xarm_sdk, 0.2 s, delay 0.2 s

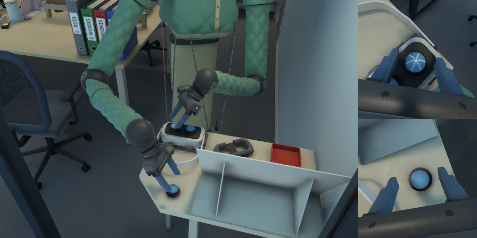R 845 -238 71, 26 45 -85, 87 -49 0, 66. L 573 -194 110, 14 -59 -80, -97 -23 0, 59. Camera 1489 -295 855, -77 10 -63, 12 99 0
right.set_servo_cartesian([844.8, -237.7, 71.5, 179.9, -31.3, 60.5])
right.set_gripper_position(507)
left.set_servo_cartesian([572.8, -193.8, 110.1, -179.9, -37.2, -77.0])
left.set_gripper_position(457)

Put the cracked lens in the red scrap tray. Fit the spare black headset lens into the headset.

right.set_servo_cartesian([845.8, -233.7, 31.7, 179.9, -31.2, 60.4])
left.set_servo_cartesian([572.9, -195.5, 84.4, -180.5, -37.1, -76.3])
